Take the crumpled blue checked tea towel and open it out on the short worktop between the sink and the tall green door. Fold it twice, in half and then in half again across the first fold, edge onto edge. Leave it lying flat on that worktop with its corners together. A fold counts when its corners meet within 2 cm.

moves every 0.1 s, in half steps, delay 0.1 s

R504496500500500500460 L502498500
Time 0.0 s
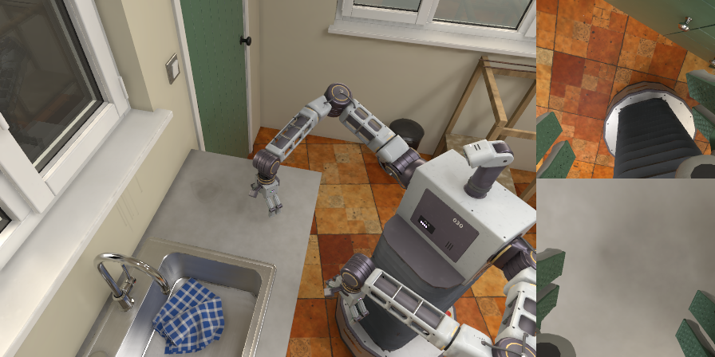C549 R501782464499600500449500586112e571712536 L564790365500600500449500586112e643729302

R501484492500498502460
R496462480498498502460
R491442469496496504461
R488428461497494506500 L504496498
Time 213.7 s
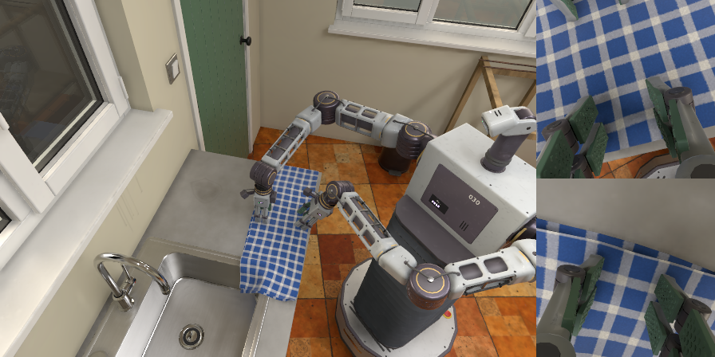C549 R498791459499600500523500597049e563721536 L537789449453587511524500597046e612735355

R502506500500500498490 L502502498500500500490
R502504500500500498490 L502504498500500500490
R502504500500500500490 L500504498500500500490
R502504500500500500490 L502504498500500500490
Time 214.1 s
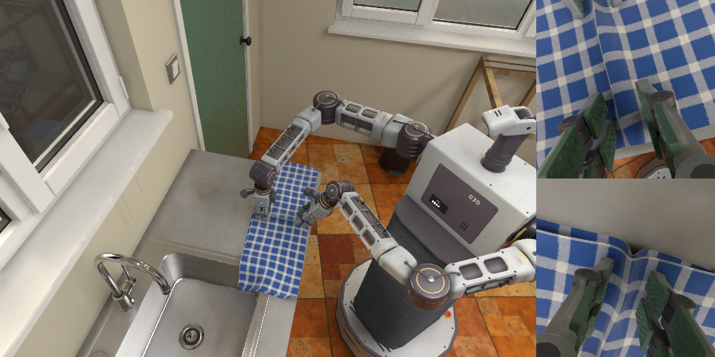C549 R498791459499600500523500597032e563721536 L537789449453587512524500597030e612736355

R502504502500500498490 L502502498500500500490
R502504502500500498490 L502502498500500500490
R502504500500500500491 L502502500500500500492
R504504500500500500492 L502502498500500500493
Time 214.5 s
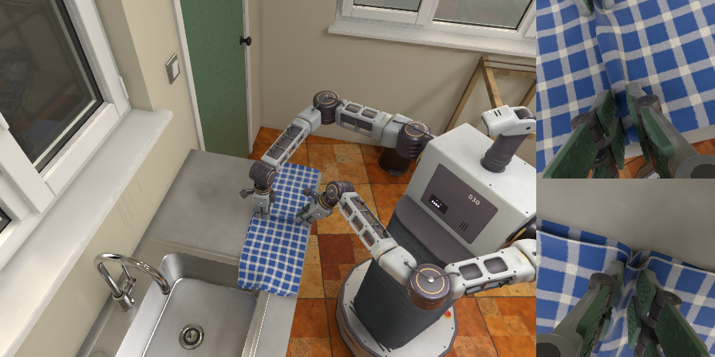C549 R498791459499600500523500597014e563721536 L537789449453587512524500597013e612736354

R504502500500500500495 L502502498500500500494
R502502502 L504504498500500500494
L504504498498500500494
R502504502
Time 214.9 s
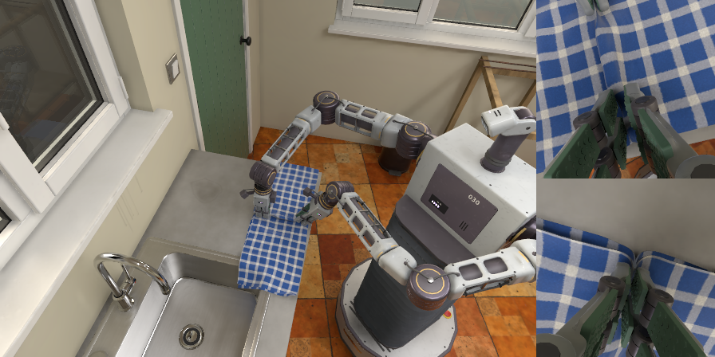C549 R498791459499600500523501597004e563721536 L537790449453587512524499597010e612736354

L502502498
R502504502500500500490
L502504498
hold
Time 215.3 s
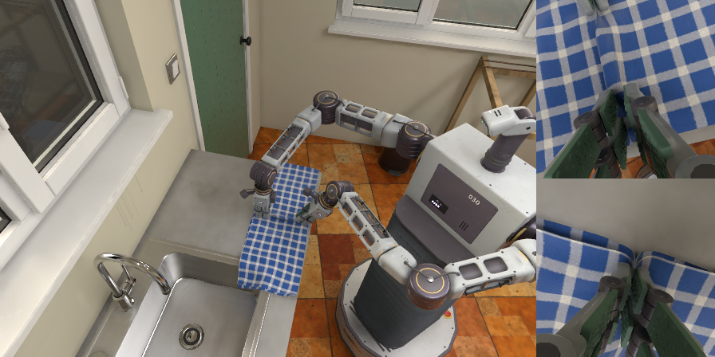C549 R498791459498600499523501597004e563721536 L537790449453587512524500597010e612736355

hold
R502504502502500498500
hold
hold
hold
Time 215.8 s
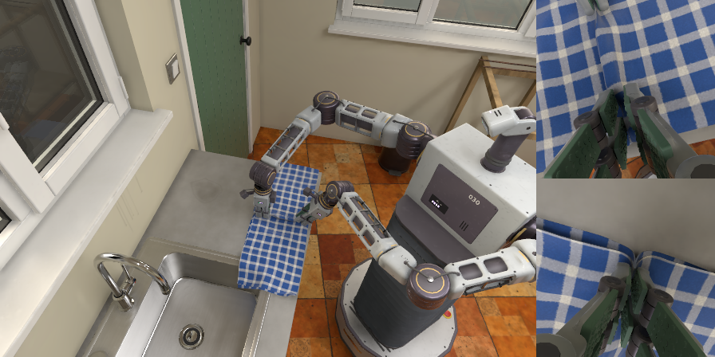C549 R498791459499600500522500597004e563721536 L537790449453587512524500597010e612736355

L502502498500500500538
hold
hold
hold
hold
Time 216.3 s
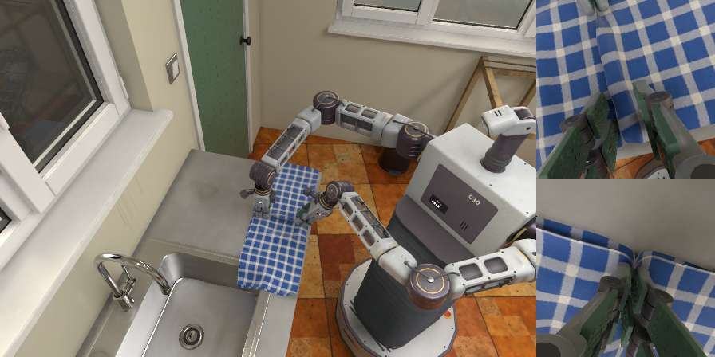C549 R498791459499600500522500597004e563721536 L537789449453587512524500597038e612736355

hold
hold
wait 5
L502492498
L502490496
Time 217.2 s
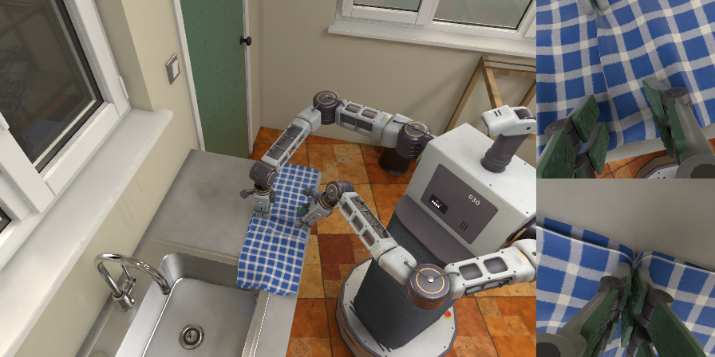C549 R498791459499600500522500597004e563721536 L537790449453587512524500597048e612736355

L499490490
L499496486
L501502490
L502508496
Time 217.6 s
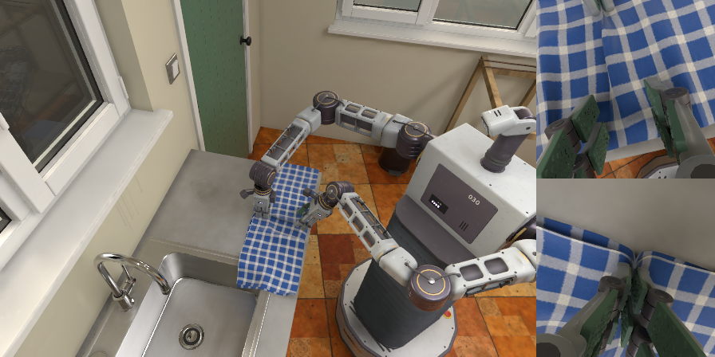C549 R498791459499600500522500597004e563721536 L536789447453587512524500597048e613735353

L502506500
hold
hold
L502498500
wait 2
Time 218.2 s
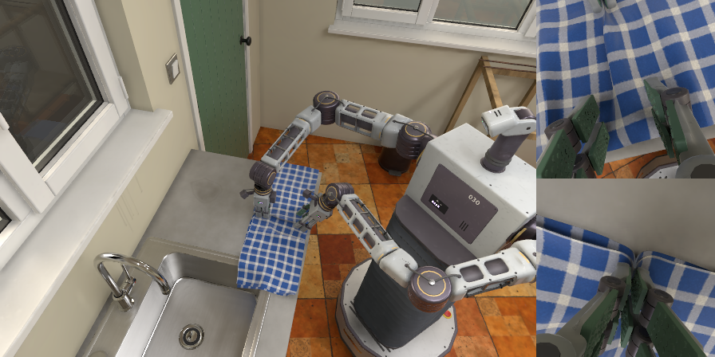C549 R498791459499600500522500597004e563721536 L536790447453587512524500597048e613736353

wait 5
L502498500500500500506
hold
hold
hold
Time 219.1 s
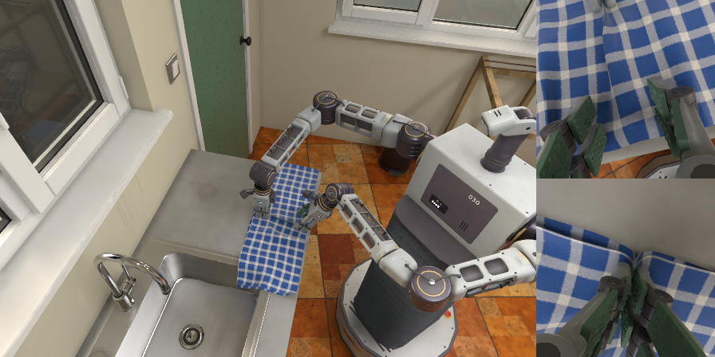C549 R498791459499600500522500597004e563721536 L536790447453587512524500597054e613736353

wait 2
L502494498
L502482498
L504472500
L502474498
L499482494
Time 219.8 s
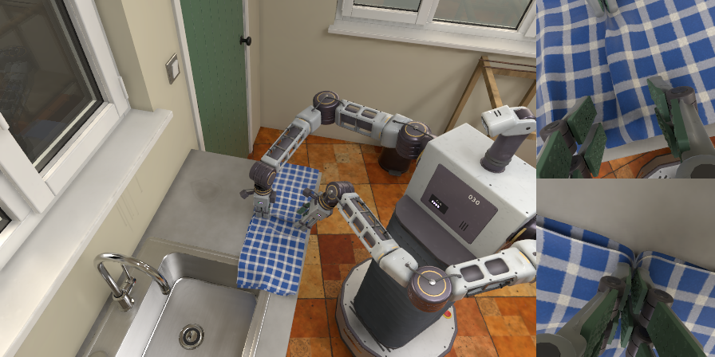C549 R498791459499600500522500597004e563721536 L536787447453587512524500597054e613735353

L499494490
L501504492
L501516494
L502522498
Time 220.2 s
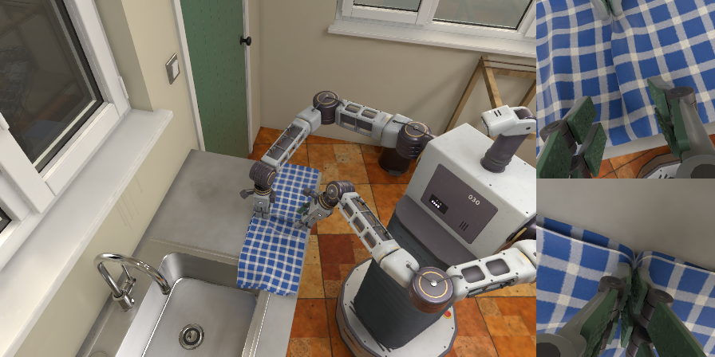C549 R498791459499600500522500597004e563721536 L536786445453587512524500597054e613735352

L502520500
L502512500
L502504500
hold
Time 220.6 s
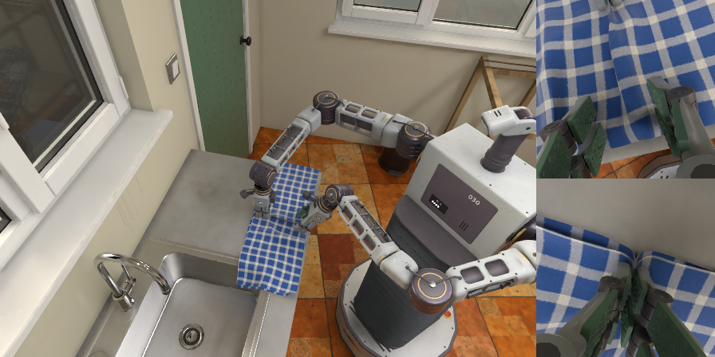C549 R498791459499600500522500597004e563721536 L536790445453587512524500597054e613736352

hold
L502502500500500500490
L502504500502500500490
L502504500502500500490
L502504500500500500490
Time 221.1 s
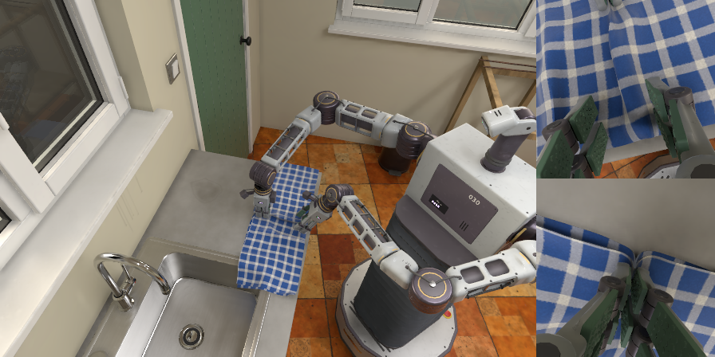C549 R498791459499600500522500597004e563721536 L536789445453587511524500597046e613736352

L502504500500500500490
L502504500502500500490
L502504500502500500490
L502504500502500500490
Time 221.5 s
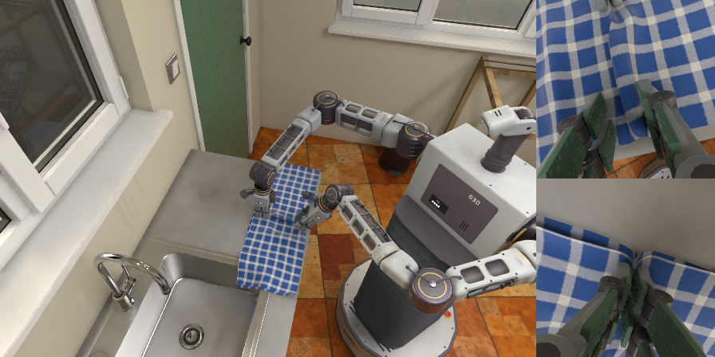C549 R498791459499600500522500597004e563721536 L536789445452587511524500597028e613736352

L504504502500500500490
L504502500500500500491
L502502500502500500492
L502502498502500500494
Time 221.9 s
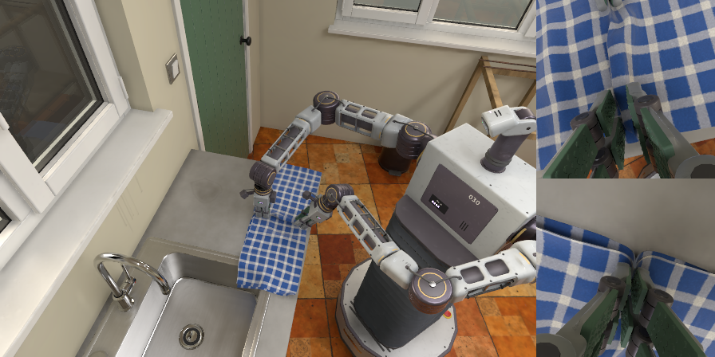C549 R498791459499600500522500597004e563721536 L536789445452587511524500597013e613736352

L502504498500500500495
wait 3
L502504498
hold
hold
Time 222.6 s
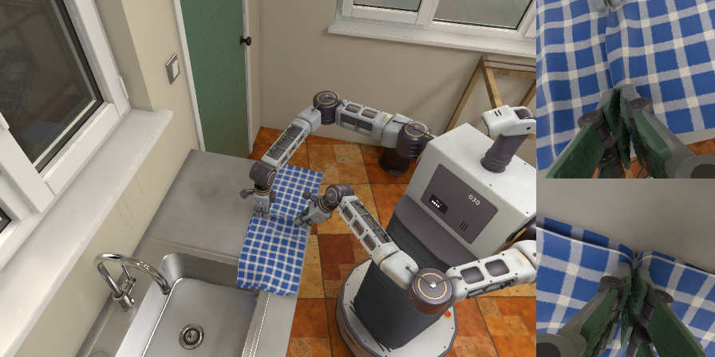C549 R498791459499600500523500597004e563721536 L536790445452587512524500597004e613737352

L502502498
hold
L502504498
hold
hold
hold
hold
hold
hold
hold
L502502498
hold
L502504498
hold
hold
hold
hold
hold
hold
hold
L502502498
hold
L502504498
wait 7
L502502498
hold
L502504498
hold
hold
hold
hold
L502504498500498498540
L500506498500498498540
L500508498498500500540
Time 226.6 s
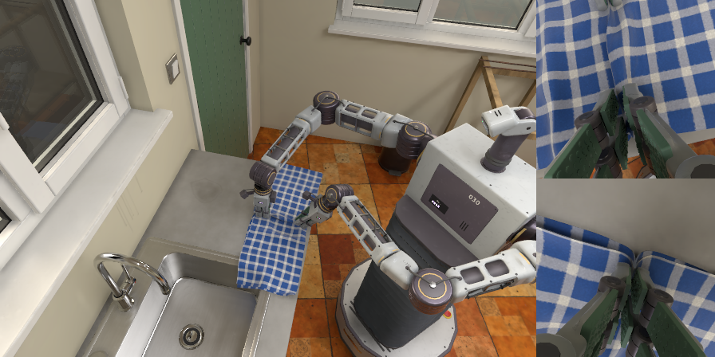C549 R498791459499600500523500597004e563721536 L536790445453587512523499597015e613737352

L500510498498500500529
L500510500500500500500
L500506500
L500496500
